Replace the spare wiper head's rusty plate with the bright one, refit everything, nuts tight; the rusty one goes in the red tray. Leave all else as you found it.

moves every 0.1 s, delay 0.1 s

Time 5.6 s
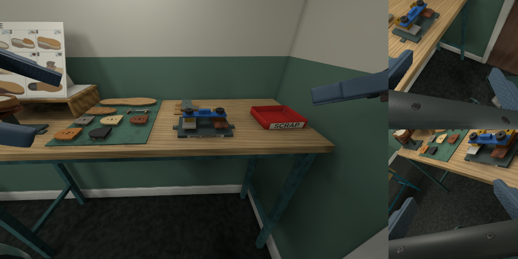C532 R551523310423544547562534571110e610570271 L456517294572555542536523410110e373548270

hold
R500499500 L500498500
R500495500e500495500 L500495500e500495500
R500489500e500489500 L500490500e501490501
R500484500e500484499 L500485500e501485502
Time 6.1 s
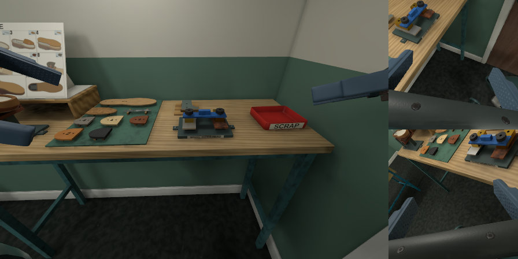C532 R551523310423544547562534571110e610571272 L456516294572555542536523410110e373548270

R500480500e500480499 L500480500e500480501
R500476500e500476500 L500476500e499475499
R500473500e500473502 L500472500e498471495
R500472500e500472502 L500471500e498470494
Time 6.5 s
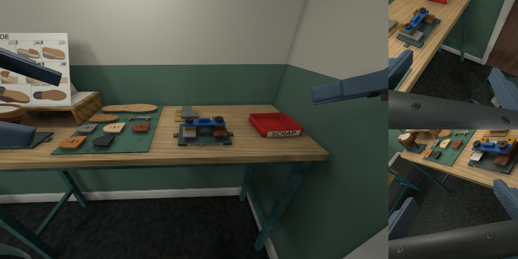C532 R551522310423544547562534571110e610571272 L456516294572555543536523410110e373548270

R500476500e500476501 L500476500e499475499
R500478500e500478500 L500479500e500479501
R500479500e500479500 L500479500e500479501
R500480500e500480500 L500480500e500480501
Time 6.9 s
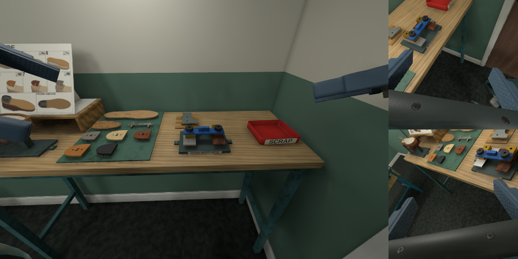C532 R551521310423544546562534571110e610570272 L456515294572555543536523410110e372547268

R500481500e500481500 L500481500e500481501
R500481500e500481499 L500481500e500482500
R500480500e500480499 L500479500e500480501
R500479500e500479500 L500479500e500479501
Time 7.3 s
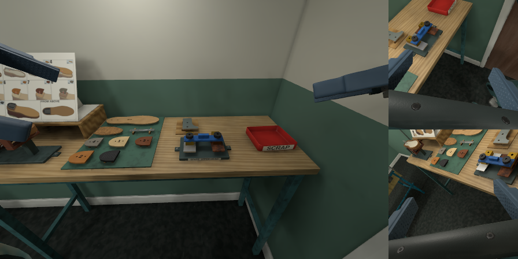C532 R551522310423544546562534571110e610570272 L456515294572555542536523410110e372547268

R500480500e500480500 L500480500e500480500
R500480500e500480500 L500481500e500480500
R500480500e500480500 L500480500e500480501
R500480500e500480500 L500480500e500481500
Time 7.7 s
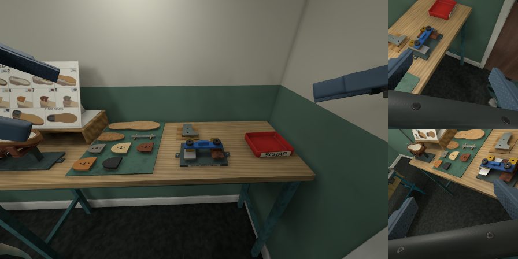C532 R551521310423544547562534571110e610570272 L456515294572555543536523410110e372546269

R500480500e500480500 L500480500e500480500
R500480500e500481500 L500481500e500480500
R500481500e500481500 L500481500e500481500
R500481500e500481500 L500481500e500481500
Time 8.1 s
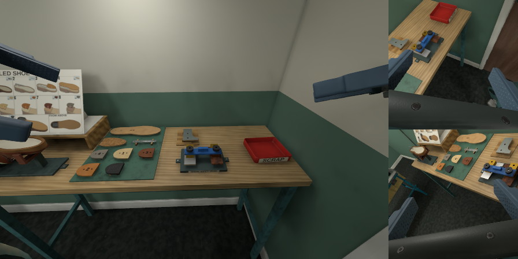C532 R551521310423544547562534571110e610570272 L456515294572555543536523410110e372546269

R500483500e500483499 L500482500e501483502
R500486500e500486497 L500486500e502488506
R500491500e500491497 L500491500e502493506
Le502496503
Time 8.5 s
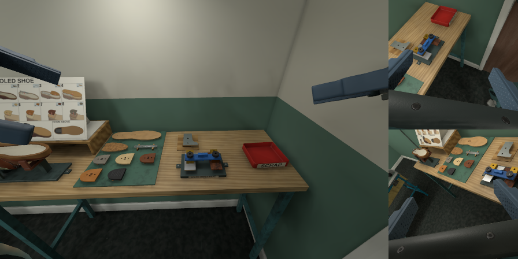C532 R551523310423544547562534571110e610571272 L456516294572555542536523409110e372548270

hold
hold
L500499500
R500499500 B503503501
B507509502
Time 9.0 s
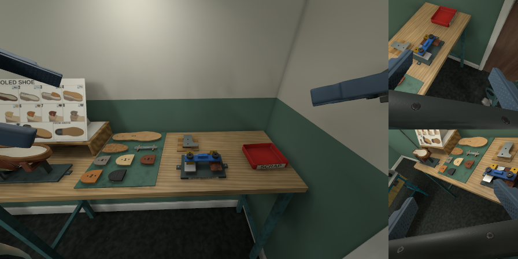C532 R551523310423544547562534571110e610571271 L456517294572555542536523410110e373548271

B513515504
B518520506
B522525508
B525530509
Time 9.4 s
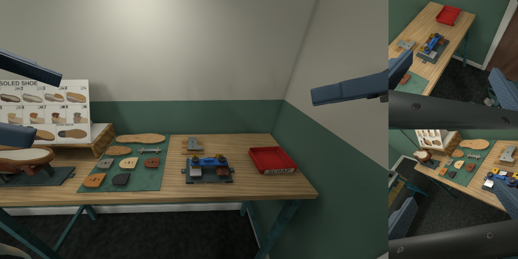C532 R551523310423544547562534571110e611571270 L456517294572555543536523410110e374548269

B528533509
B531535510
B531536510
B531536510
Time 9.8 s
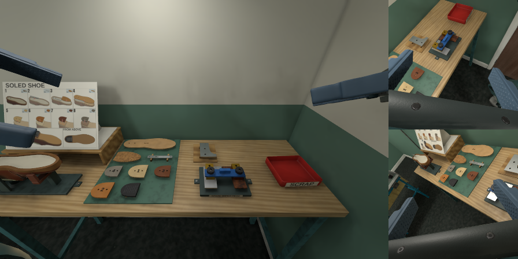C532 R551523310423544547562534571110e612571269 L456517294572555543536523410110e375548269

B529534510
B527532509
B524529508
B521524507
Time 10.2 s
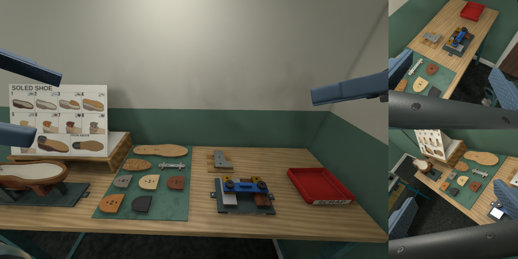C532 R551523310423544547562534571110e612570269 L456517294572555542536523410110e374548269

B517519506
B512513504
B506507502
hold
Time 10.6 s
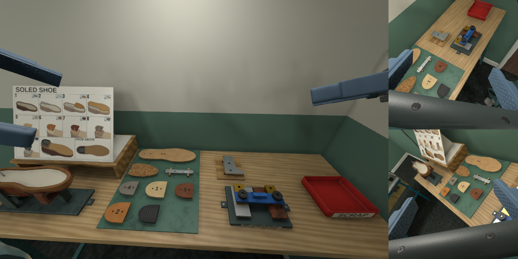C532 R551523310423544546562534571110e611570270 L456517294572555542536523409110e373548270

hold
hold
hold
hold
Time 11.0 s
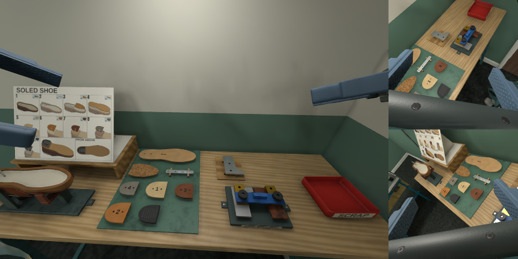C532 R551523310423544547562534571110e610570271 L456517294572555542536523410110e373548270

hold
hold
R503509503489505501460e513494489
R506520506477512502460e519491484
R509530509466520503460e518489485
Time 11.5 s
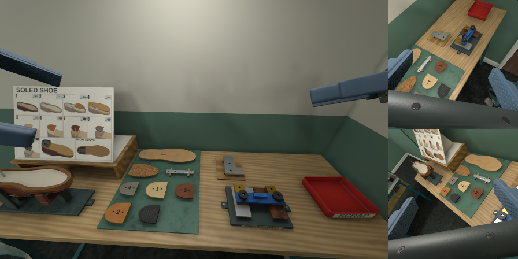C532 R551525310424546546564538567109e612570270 L456517294572555542536523410110e373548270

R511538511459526504460e518485484
R513543513456532503500e515485487
R513544512457536502500e514484488
R514546511460539500500e509485493
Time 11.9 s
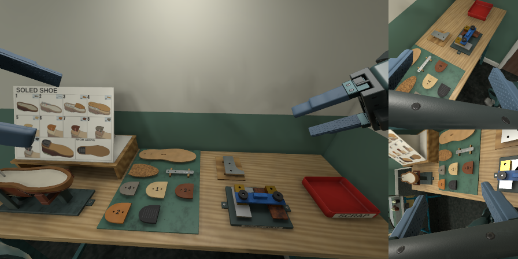C532 R556540315437568538576564510073e619564263 L456517294572555542536523410110e373548270

R514547511463541498500e506486497
R514548512466544497500e503489500
R514548512469546495500e501489503
R514550511472548493500e497490508
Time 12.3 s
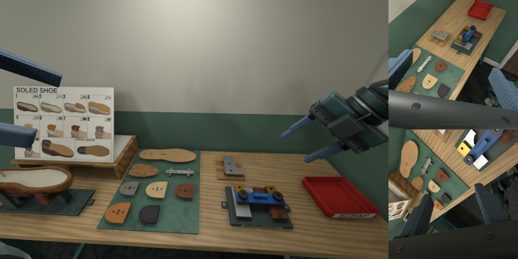C532 R561560320459588525558546433060e622558261 L456517294572555542536523410110e373548271

R514551511475548491500e495493510
R514551511479549489500e492496513
R514548510483547488500e489501515
R510538507489537489500e489506513
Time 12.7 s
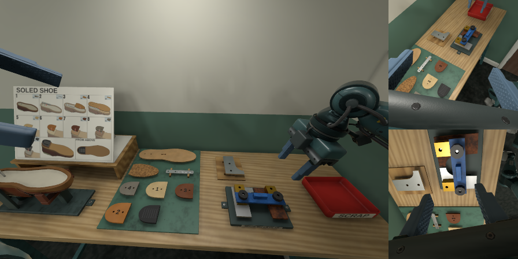C532 R567582324485598509499509400060e620555266 L456517294572555543536523410110e373548270

R507526504494525492500
R504514502497514496500
R502506501499506498500
R500502501500502499500
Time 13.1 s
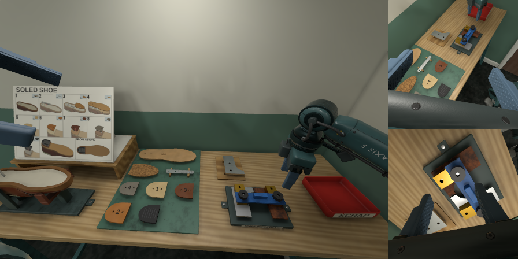C532 R571594327499600500460500408060e617557270 L456516294572555543536523410110e373547270

hold
hold
hold
R499511498500501500482
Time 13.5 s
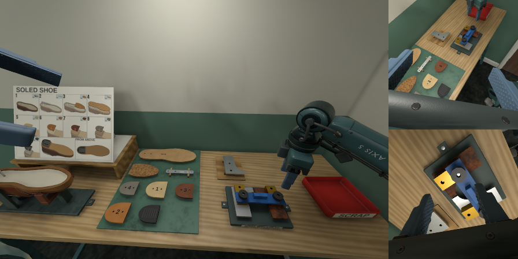C532 R571595327500600500458500409060e616557270 L456516294572555543536523410110e373547270

R499525496500503500500
R499537494499505500500
R498541493500505500500
R498534496500504500500
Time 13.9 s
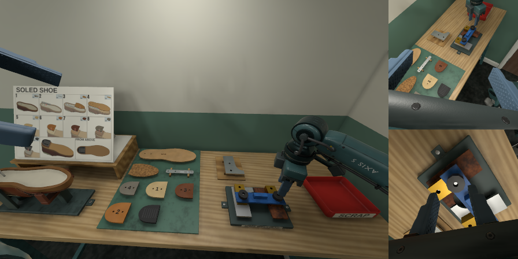C532 R570606325500600499453500412042e617561268 L456516294572555542536523410110e373547270

R500523498
R500511500
R500505500
hold
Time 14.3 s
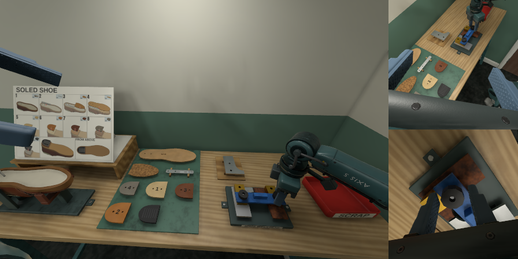C532 R570615324500600499451500413042e617566266 L456516294572555542536523410110e373547270

R500501500
R500500500500500500460
R500500500500500500460
R500500500500500500460
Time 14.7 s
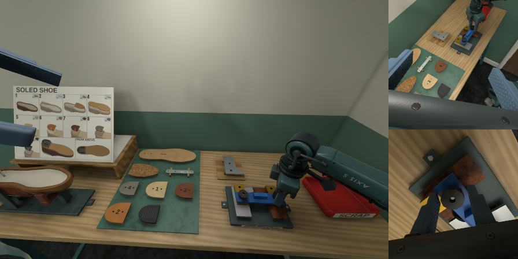C532 R570615324500600499451500413036e617566266 L456516294572555543536523410110e373547270

hold
hold
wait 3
R499499499500477500500
R499499499500454500500
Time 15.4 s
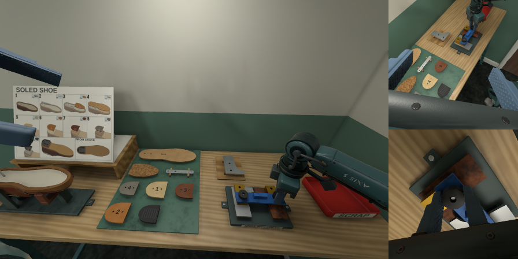C532 R570615324500600500451500413029e617566266 L456516294572555542536523410110e373547270

R499499499500444500500
R499499499500444500500
R499499499499444499500
R499499499499444499500
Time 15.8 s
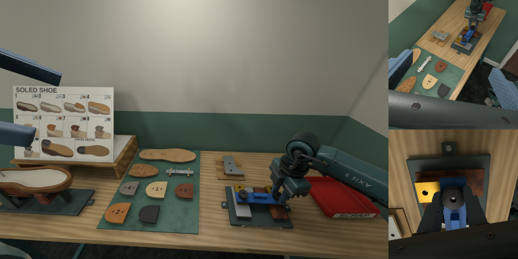C532 R570615324500600500522500402029e617564266 L456516294572555542536523410110e373547270

R499499499499443499500
R499499499499443499500
R500499499499443499500
R500499499499443499500
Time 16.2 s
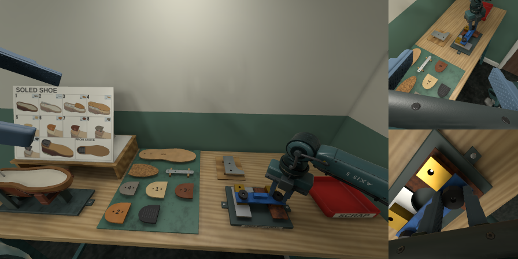C532 R570615324500600500586500449029e618562266 L456516294572555542536523410110e373547270

R500499499499444499500
R500499499499444498500
R500499499499444498500
R500499499500444498500
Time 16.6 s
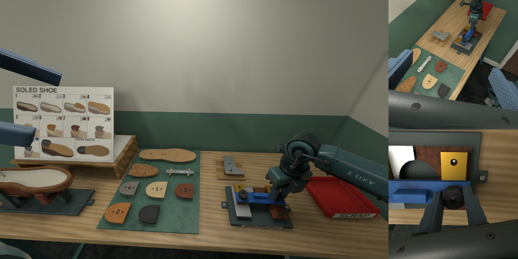C532 R570615324499600500596501530029e618560266 L456516294572555542536523410110e373547270

R500499499500444498500
R500499499500444498500e501490502
R501499499500444498500
R501499499500445498500
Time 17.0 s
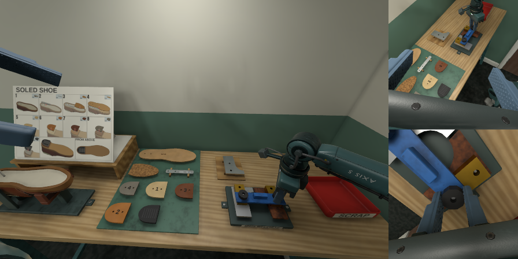C532 R570615324499600499543501590029e619558267 L456516294572555542536523410110e373547270

R501499499501445498500
R501499499501444498500
R501499500501444498500
R501499500501444499500
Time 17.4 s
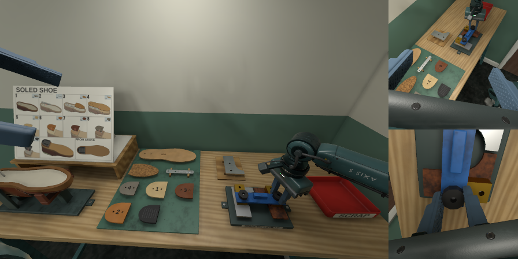C532 R570615324499600499464500593029e619556267 L456516294572555542536523410110e373547270

R501499500500444499500
R501499500500444499500
R500499500501445499500
R500499500501445499500
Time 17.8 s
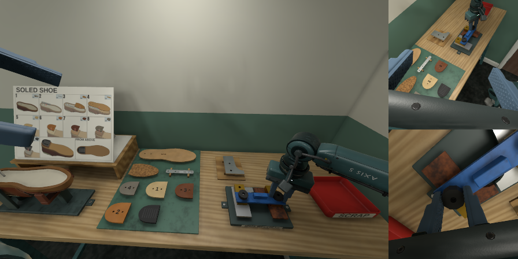C532 R570615324499600499407499536028e619555267 L456516294572555542536523410110e373547270

R500499500500444499500
R500499500500448499500
R500499500500467499500
R500499500500487499500
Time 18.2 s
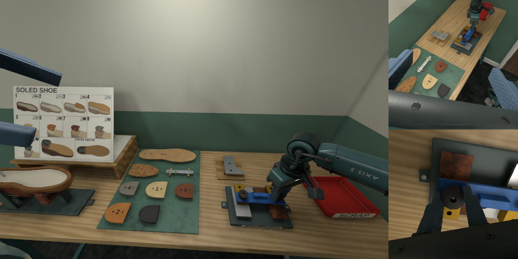C532 R570615324499600499409499459028e619554267 L456516294572555542536523410110e373547270

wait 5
R500498500
hold
hold
R500498499501523499513
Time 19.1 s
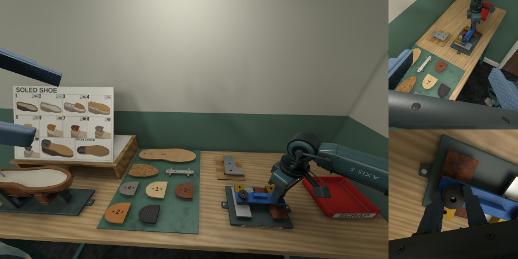C532 R570615324499600499414498449028e619553267 L456516294572555542536523410110e373547270

R500498499501546499500
R500500499500555499500
R500501500500556500500e499500501
R500501501500556501500
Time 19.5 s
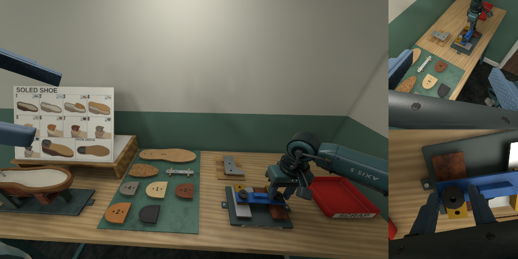C532 R570615324500600500400500509041e619554267 L456516294572555543536523410110e373547270

R500500500501556501500
R500500499500556500500
R500500500500556501500
R500500500501556501500
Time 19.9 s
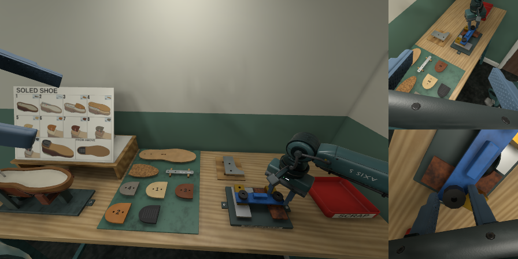C532 R570615324500600500439500579041e619555267 L456517294572555543536523410110e373548271

R500500500501556500500
R500500500500555501500
R500501500500556501500
R500500500501555500500e500501500
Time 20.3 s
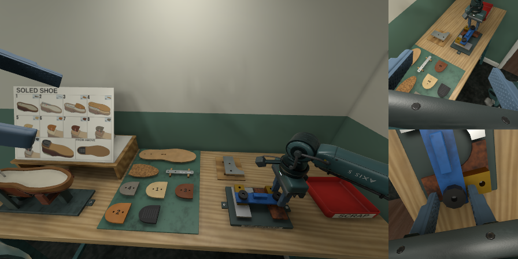C532 R570615324500600500517500599041e619558267 L456517294572555542536523410110e373548271

R500500500501556500500
R500500500501556501500
R500500500501556501500
R500500500501555501500
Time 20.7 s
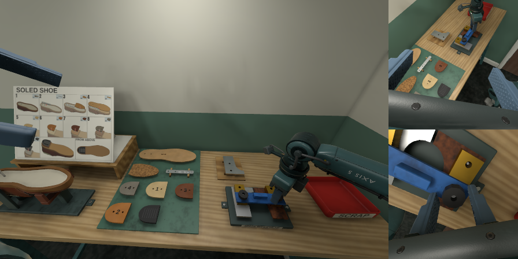C532 R570615324500600500584500555041e619559267 L456517294572555542536523410110e373548270

R500500500501556501500
R500500500500556501500
R499500500500556501500
R499500500501555500500
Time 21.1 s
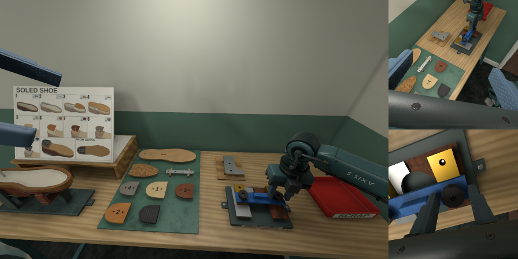C532 R570615324500600500597500476041e618561266 L456517294572555543536523410110e373548270

R500500500501556500500e499503500
R501500500501556501500
R501500500501556501500
R500500499500555501500
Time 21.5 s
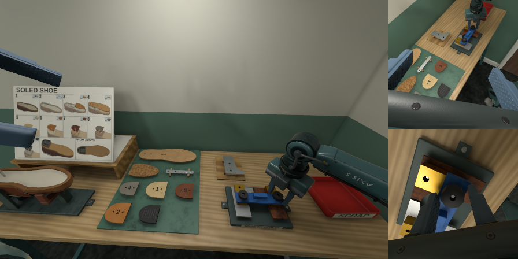C532 R570615324501600501548500412041e618563266 L456517294572555543536523410110e373548270

R499500500501556501500
R500500500501556500500
R500500500500548500460e499502500
R500500500500510500460
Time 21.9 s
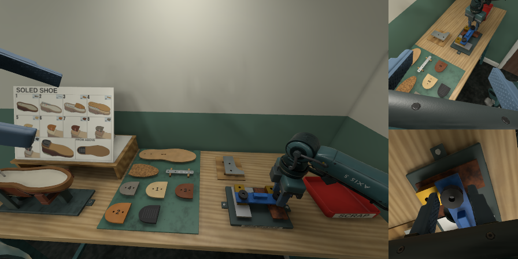C532 R570615324501600500469501405040e617566266 L456517294572555542536523410110e373548271

R500500500500469500464
R499500499499448500500
R499500499499444499500
R499500499499443499500
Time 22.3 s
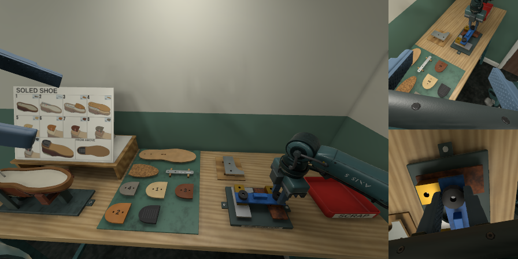C532 R570615324501600501510500401029e617565266 L456517294572555543536523410110e373548271

R499500499499442499500
R500500499499442499500
R500500499499444499500
R500500499499444498500
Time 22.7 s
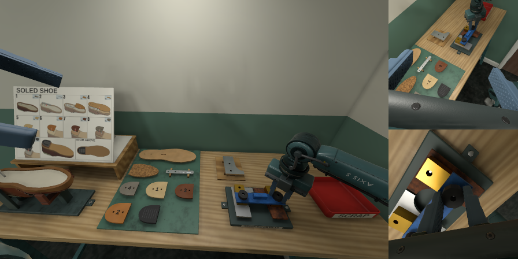C532 R570615324500600501581501441029e618562266 L456517294572555542536523410110e373548271

R500500499499444498500
R500499499498444498500
R500499499498444497500
R500499499499444497500
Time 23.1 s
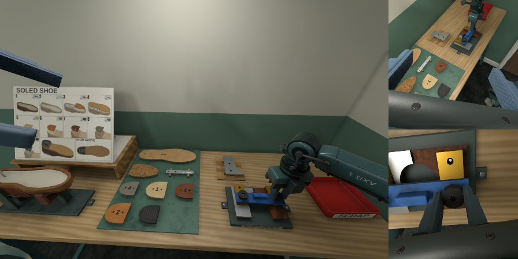C532 R570615324499600501598501519029e618560266 L456517294572555542536523410110e373548271

R500499499499445497500
R500499499499444497500
R499499499499444497500
R499499499500444498500
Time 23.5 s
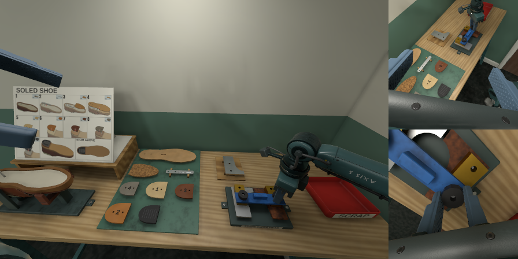C532 R570615324500600500553500585028e619559266 L456517294572555542536523410110e373548271

R499499499500444498500
R499499499500444498500
R499499499500444498500
R499499499499444498500
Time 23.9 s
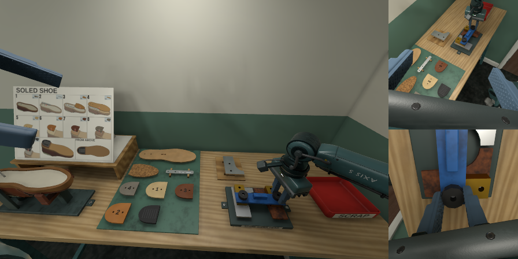C532 R570615324500600500474500597028e619557267 L456517294572555542536523410110e373548270

R499499499499444498500e500493502
R499499499499444498500
R499499499499444498500
R500499499498444498500
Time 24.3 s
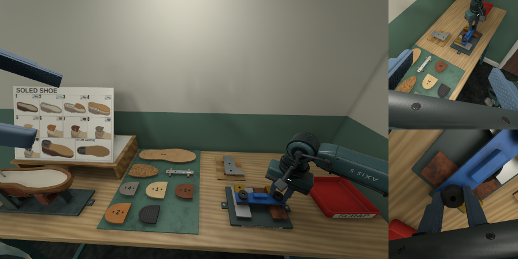C532 R570615324500600501411500546028e619555267 L456517294572555542536523410110e373548271

R500499498498445498500
R500499499498444497500
R500499499499447497500
R500499499499467498500
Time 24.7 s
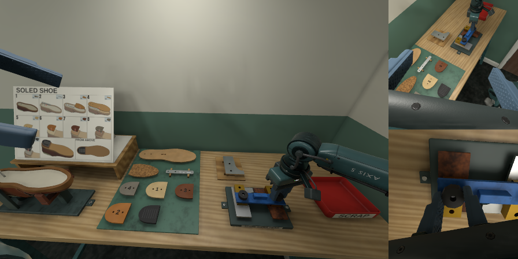C532 R570615324499600501406500467028e619554267 L456517294572555542536523410110e373548271

R500499499500488498500
hold
hold
R500499499500523498513
